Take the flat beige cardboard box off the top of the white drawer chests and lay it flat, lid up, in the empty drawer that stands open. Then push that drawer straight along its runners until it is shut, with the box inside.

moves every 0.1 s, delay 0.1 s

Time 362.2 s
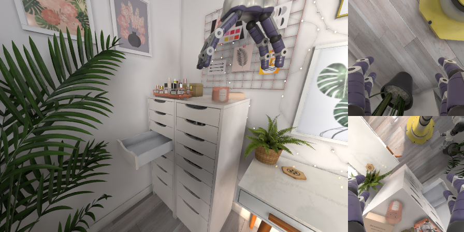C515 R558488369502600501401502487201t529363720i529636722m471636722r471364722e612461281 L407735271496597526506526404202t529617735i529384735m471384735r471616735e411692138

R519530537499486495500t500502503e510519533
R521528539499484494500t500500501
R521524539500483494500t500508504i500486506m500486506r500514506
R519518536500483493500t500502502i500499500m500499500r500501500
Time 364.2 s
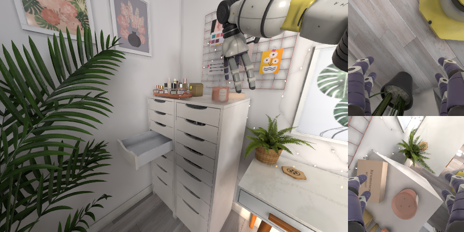C515 R589500427534592520486526404201t529367724i529632725m471632725r471368724e601480315 L407735271496597526506526404202t529617735i529384735m471384735r471616735e411692138

R507492520502482493500e508503503
R507492520502483493500e510504503
R508493521502483493500
R505493522501482493500
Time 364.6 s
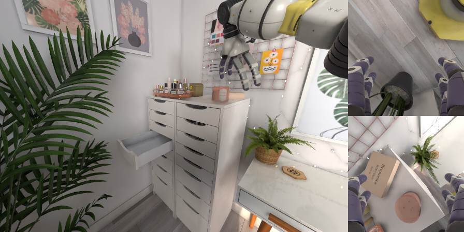C515 R592497436536589529514526404201t529367724i529632725m471632725r471368724e601482318 L406735271496597526506526404202t529617735i529384735m471384735r471616735e411692138

R504493521501482493500
R505494522502482493500
R505496522502483493500
R506497522501482493500
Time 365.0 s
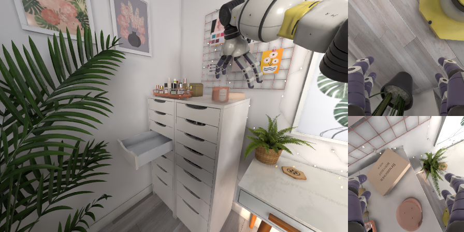C515 R595495445536586538540522411201t529367724i529632725m471632725r471368724e602484319 L407735271496597526506526404202t529617735i529384735m471384735r471616735e411692138

R505498523501482494500
R505499523501482494500
R504499522502483494500
R502500523502483493500e515507504
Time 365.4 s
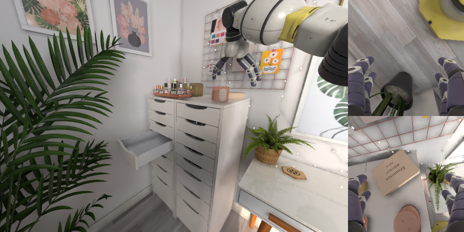C515 R597494454532583546564516425201t529367724i529632725m471632725r471368724e604486321 L407735271496597526506526404202t529617735i529384735m471384735r471616735e411692138

R503501524502482493500e514510507
R504504526501482494500e512510507
R504505525501482494500
R502504524501483494500
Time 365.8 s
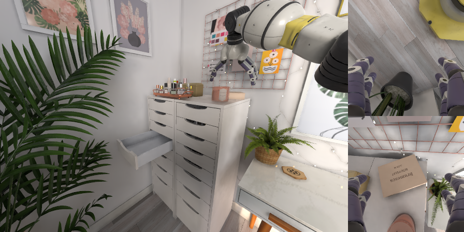C515 R598495464527580553582509444201t529367724i529632725m471632725r471368724e606490325 L407735271496597526506526404202t529617735i529384735m471384735r471616735e411692138

R502505523502484495500
R502505521502487496500
R503504515501490497500
R500502510501494498500
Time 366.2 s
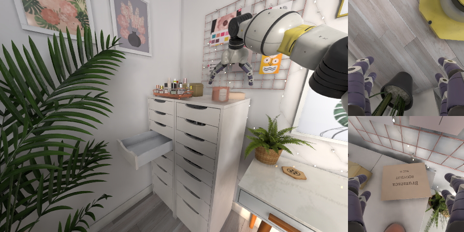C515 R599498474520579558593502465201t529367724i529632725m471632725r471368724e607494328 L406735271496597526506526404202t529617735i529384735m471384735r471616735e411692138

R499501506501497498500
R500500503502499499500
hold
hold
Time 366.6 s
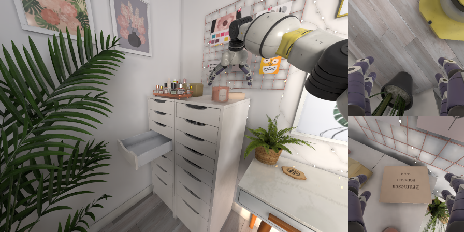C515 R599499477519578560596500471201t529367724i529632725m471632725r471368724e608495329 L407736271496597526506526404202t529617735i529384735m471384735r471616735e411692138

hold
hold
hold
R501507504499500500500
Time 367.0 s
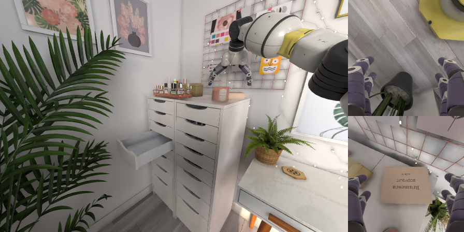C515 R599498477519577561596500471201t529367724i529632725m471632725r471368724e609495329 L407735271496597526506526404202t529617735i529384735m471384735r471616735e411692138

R502515508498499501500
R503527514497499501500
R505534517497500501500
R503533517498500500500
